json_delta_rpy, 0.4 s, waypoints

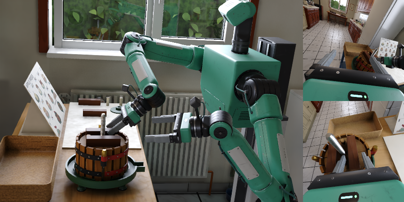R 615 123 191, 75 -8 -65, -10 -99 0, 52. L 539 417 313, 88 -42 -20, -40 -91 13, 110. Base. Camera 889 1539 801, -27 -91 -32, -96 26 7

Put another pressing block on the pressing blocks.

{"right": {"position": {"x": -25.1, "y": -48.8, "z": 32.5}, "rotation": {"roll": 0.1, "pitch": 0.5, "yaw": 0.0}}, "left": {"position": {"x": -0.2, "y": 0.3, "z": 0.0}}, "base": {"forward": 0.1, "left": 0.0, "turn_left": 0.0}}
